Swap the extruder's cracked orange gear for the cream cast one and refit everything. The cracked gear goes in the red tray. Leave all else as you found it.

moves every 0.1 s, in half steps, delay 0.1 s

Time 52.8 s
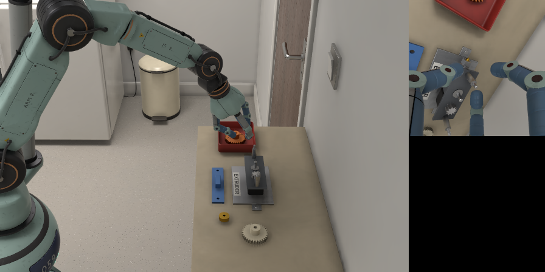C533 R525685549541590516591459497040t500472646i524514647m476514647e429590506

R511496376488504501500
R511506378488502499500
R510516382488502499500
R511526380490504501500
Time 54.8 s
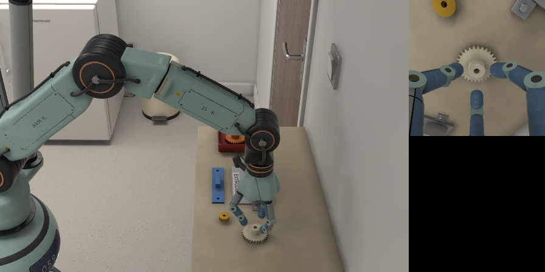C533 R530704483500600500600500500037t500473646i523513646m477513646e451607489

R500518500t500501501i500500501m500500501
R500512500t500502500i496498499m504498499
Rt500500501i501501501m499501501
hold
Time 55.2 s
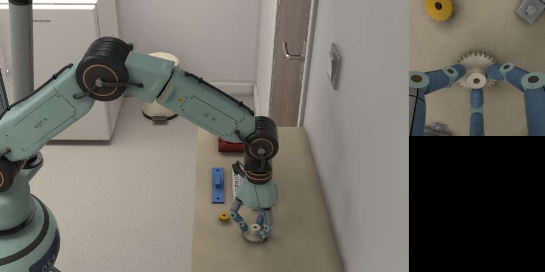C533 R530709483500600500600500500031t500476646i520512646m480511646e452608489

R500500500t500504501i498498501m502498501
Rt500505500
Rt500505500i496497500m504498500
Rt500506500i495497500m505498500
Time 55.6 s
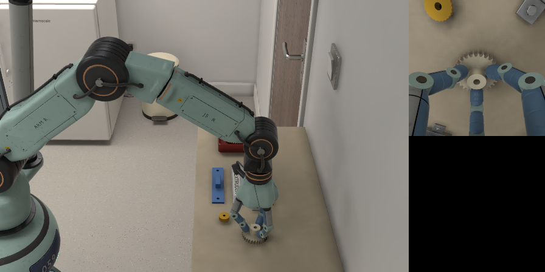C533 R530709483500600500600500500025t500480647i518510647m482510647e452608489

Rt500505500i495498500m505498500
Rt500501500i499500500m501499500
Rt500505497i493496496m507496496
Rt500510494i487492492m513492492
